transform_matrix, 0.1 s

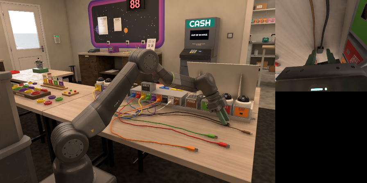R 648 -453 22, 0 -50 -87, 99 -14 9, 35. Base. Camera -304 -561 453, 80 53 -29, 55 -84 -3
matrix: 0.164 0.986 0.004 0.648 0.855 -0.140 -0.500 -0.453 -0.492 0.085 -0.866 0.022; gripper: 0.035
base: 0.000 0.000 0.000

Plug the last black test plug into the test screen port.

matrix: 0.163 0.987 0.004 0.648 0.855 -0.140 -0.500 -0.453 -0.492 0.085 -0.866 0.022
